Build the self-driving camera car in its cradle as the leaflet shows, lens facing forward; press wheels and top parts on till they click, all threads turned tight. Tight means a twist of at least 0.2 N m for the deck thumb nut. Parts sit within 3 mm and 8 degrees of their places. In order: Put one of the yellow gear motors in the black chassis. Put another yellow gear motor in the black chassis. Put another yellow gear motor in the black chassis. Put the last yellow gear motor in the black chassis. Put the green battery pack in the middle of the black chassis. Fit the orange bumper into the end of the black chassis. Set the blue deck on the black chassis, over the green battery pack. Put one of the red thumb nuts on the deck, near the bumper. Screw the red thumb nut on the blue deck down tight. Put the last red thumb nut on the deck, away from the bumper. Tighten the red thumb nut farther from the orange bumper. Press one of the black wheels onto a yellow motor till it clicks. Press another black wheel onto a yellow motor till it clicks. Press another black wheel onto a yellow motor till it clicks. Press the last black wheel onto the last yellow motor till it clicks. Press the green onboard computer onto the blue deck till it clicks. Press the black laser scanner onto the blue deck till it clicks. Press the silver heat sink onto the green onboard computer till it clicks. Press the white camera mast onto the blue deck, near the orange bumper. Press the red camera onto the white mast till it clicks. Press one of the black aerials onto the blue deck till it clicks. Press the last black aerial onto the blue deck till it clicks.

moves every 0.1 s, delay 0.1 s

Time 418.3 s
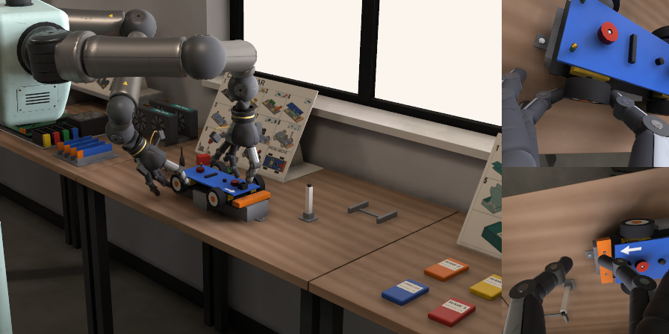C520 R495683736500600500437500578032t500475645i523603629m500524647r477603629e474593670 L445706781560575527571465440051t500537644i523422645m500468646r477422645e418599808

L498499500
L499498501500501500500t500500499m500500499
L499491501t500502500m500498500
L498484500t500506500i500492496m500493500r500492496
L498480500t500510501i500486493m500488500r500486492
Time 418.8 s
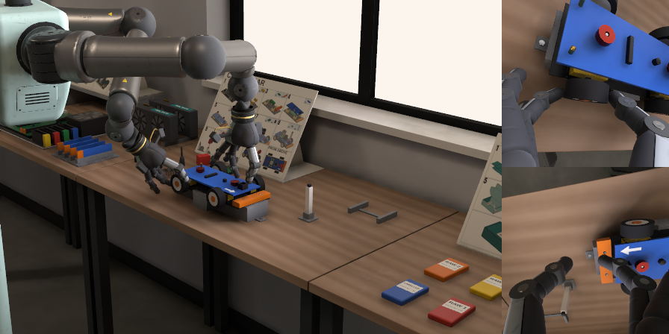C520 R495683736500600500437500578032t500475645i523603629m500524647r477603629e473593670 L445704781560575527571465439057t500539644i523422645m500464646r477422645e418598809

L498480500t500507501i500486492m500491500r500486492
L499486500i500487491m500495500r500487492
Li500489491m500499500r500490493
Li500491493r500492493
Lr500494495
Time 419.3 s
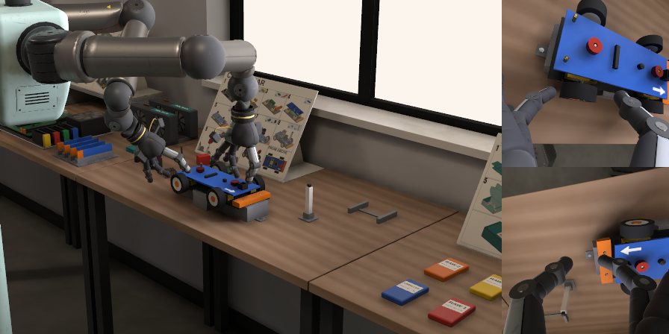C520 R495683736500600500437500578032t500475645i523603629m500524647r477603629e473593670 L445697781560575527571465439074t500546645i523402632m500455647r477402633e418592810

R499497499 L499498501499499500500t500502500m500499500
R501489495e499491497 L502491506496496501500t500506500m500495500e496484512
R505483489e497482493 L505484514492492502500t500509500m500492500e491475527
R513491477e495481489 L509484522487487502500t500511500m500489500
R519504467e493485483 L513487530483482503500t500512500m500489500
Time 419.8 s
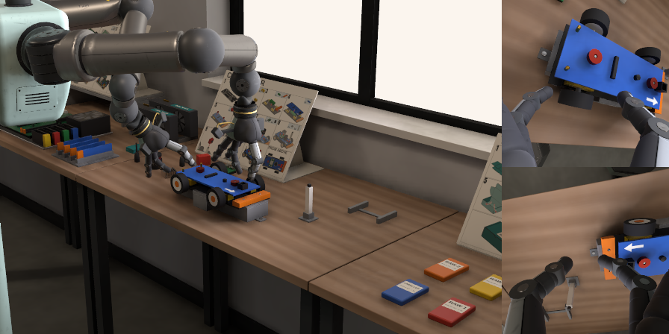C520 R497679733500600500437500578032t500475645i523603629m500524647r477603629e473589668 L446693785556579525577461449086t500552645i523398629m500449647r477397629e416586815

R519510468e494493485 L515491533482479504500m500492500
R514509475 L516493534483479505500
R507505486 L515494534484478505500
R501501495 L514496534484477505500
L514499534485477506500
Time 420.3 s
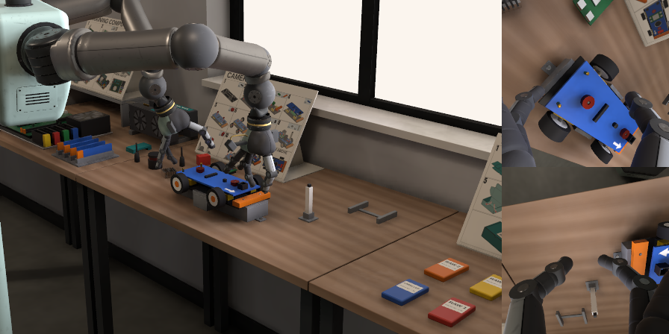C520 R505684720500600500437500578032t500475645i523603629m500524647r477603629e470586660 L455690802540590519591459497104t500562645i523398629m500440647r477397629e403582843

L515501534486476506500
L515504533488476506500
L515507533489476507500
L515509533489475507500
L514511533490475507500
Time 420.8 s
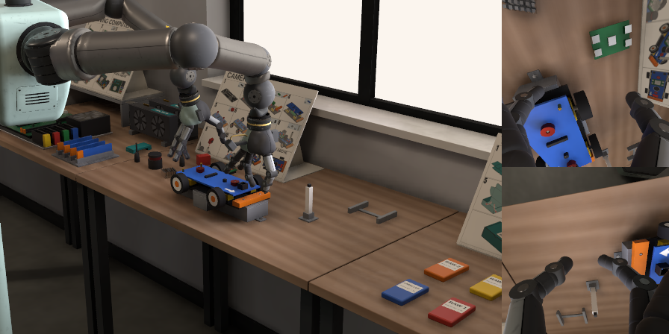C520 R505683720500600500437500578032t500475645i523603629m500524647r477603629e470586660 L463692820522597510585476547105t500562645i523398629m500440647r477397629e395588853

L515513534492475508500
L515513533493475508500
L514516531494476508500
L512518528495478507500
L507520518497486505500
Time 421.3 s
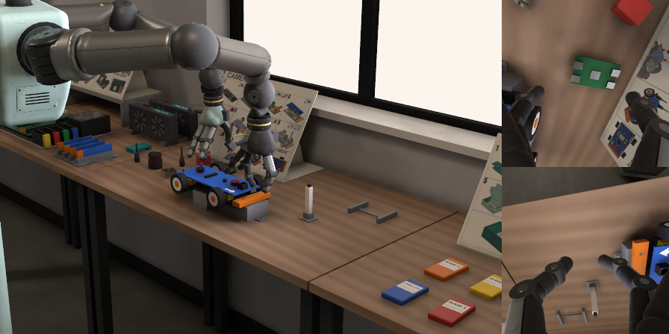C520 R505683720500600500437500578032t500475645i523603629m500524647r477603629e470586660 L472701838503600502555497583105t500562645i523398629m500440647r477397629e401598848

R498499500 L502519508499494502500
L500511502
L498502501
L498499501
hold
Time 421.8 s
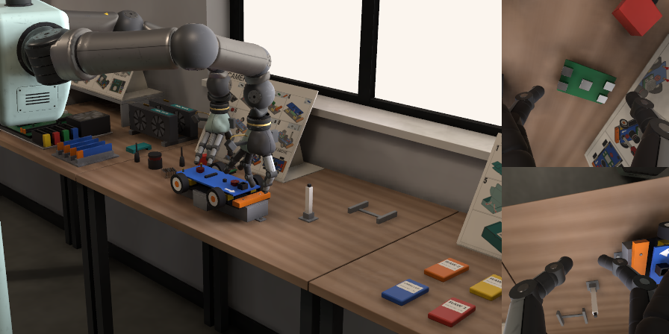C520 R505683720500600500437500578032t500475645i523603629m500524647r477603629e470586660 L473707841500600500547500588105t500562645i523398629m500440647r477397629e405605841

L499500500t500497500m500501500
L500506499500499500500t500494500m500504500
L501512498
L500516499m500505500
L499515500m500505500
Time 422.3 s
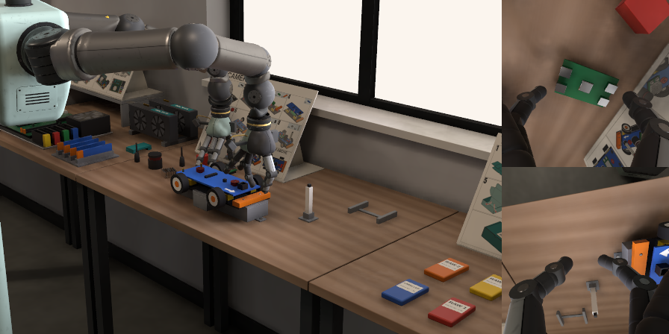C520 R505683720500600500437500578032t500475645i523603629m500524647r477603629e470586660 L474711841500600500547501588097t500558645i523398629m500443647r477397629e406607839

L498512500m500505500
L498507500t500498500m500505500
Lt500497500m500505500
L498500500t500496500m500505500
Lt500496500m500505500
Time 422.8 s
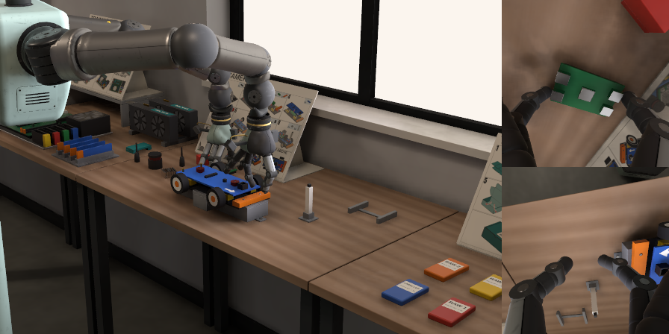C520 R505683720500600500437500578032t500475645i523603629m500524647r477603629e470586660 L474716841500600500547500588088t500555645i523398629m500450647r477397629e407611836

Lt500498500m500501500
Lt500487501i500502502m500521499r500502502
Lt500473498i500506505m500541492r500505504
L497499500t500461494m500555482r500506505
Li500506505r500506505
Lt500459492i500506505m500555480r500506505
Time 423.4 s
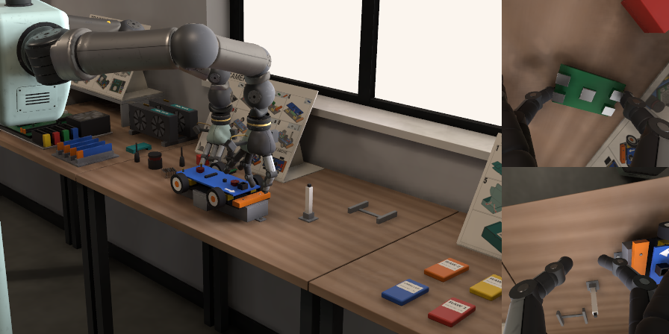C520 R505683720500600500437500578032t500475645i523603629m500524647r477603629e470586660 L474716841500600500547500588080t500552645i523403634m500455646r477402633e407611837

Li500507505r500506505
Lr500507505
hold
L497492500t500461493i500505503m500556480
L497480500i500505503r500502501
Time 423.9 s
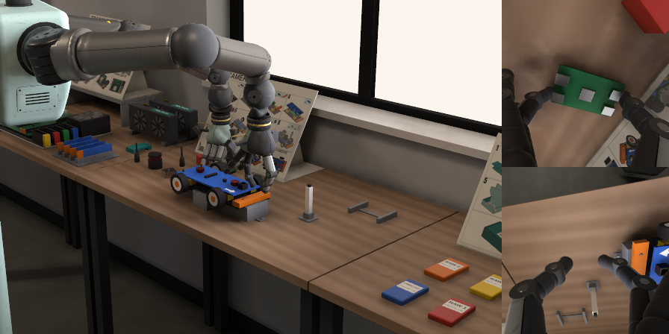C520 R505683720500600500437500578032t500475645i523603629m500524647r477603629e470586660 L474716841500600500547500588079t500551645i523411639m500454646r477411640e407611837

L498466498i500505503r500502501e498476507
L497454493i500504502r500503502
L496451484r500504502
L495454473
L494462462i500503501r500502501e502476495
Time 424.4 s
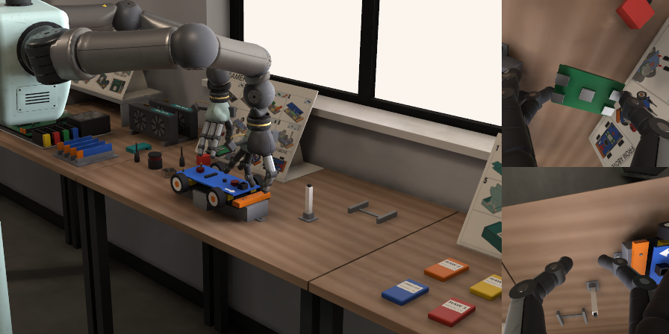C520 R505683720500600500437500578032t500475645i523603629m500524647r477603629e470585660 L474695836500600500547500588079t500551645i523417643m500454646r477415642e404598843

L494471455r500502501e505478490
L493480449499501501500i500503501r500503501e508483485
L493488447i500503501r500502501e510484480
L493497445499501500500r500502501e512492477
L493504448r500503501
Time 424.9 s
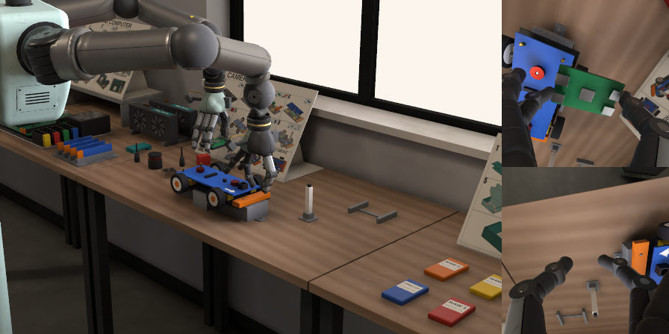C520 R505684720500600500437500578032t500475645i523603629m500524647r477603629e470586660 L471683809500600500547500588080t500551645i523422645m500454646r477419644e406586838

L493510450499501500500
L494514454
L495516466
L496518479
L497514492
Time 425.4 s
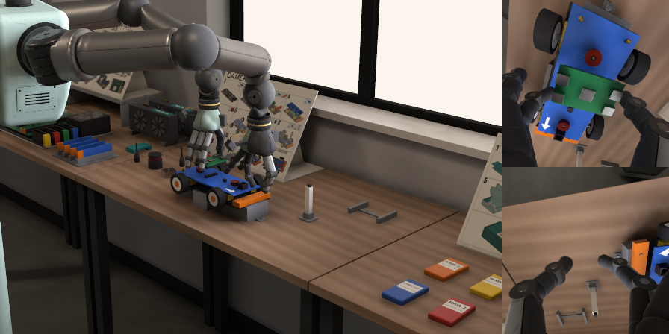C520 R505683720500600500437500578032t500475645i523603629m500524647r477603629e470586660 L469691786499600499548501588080t500552645i523422645m500454646r477422645e413590827

L498507498
hold
hold
hold
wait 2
L500499501
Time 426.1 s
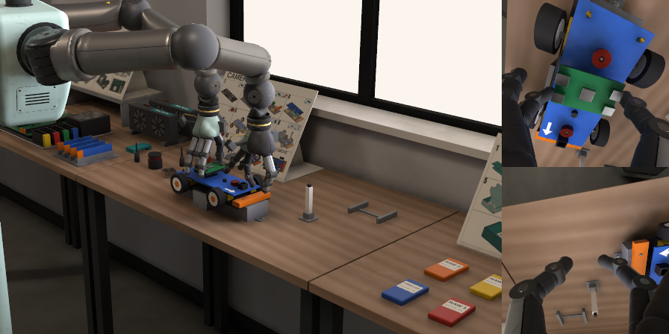C520 R505683720500600500437500578032t500475645i523603629m500524647r477603629e470586660 L468694784500600499548501588080t500552645i523422645m500454646r477422645e413593825

hold
L498499501
hold
hold
L500502500501504500500
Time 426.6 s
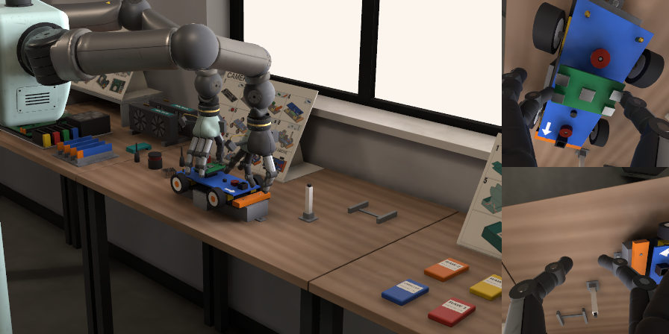C520 R505683720500600500437500578032t500475645i523603629m500524647r477603629e470586660 L469694785500600499548501588080t500552645i523422645m500454646r477422645e413593826

L500506499501507500500
L499509499500505500500
L499508500500502500500
L499504500
hold
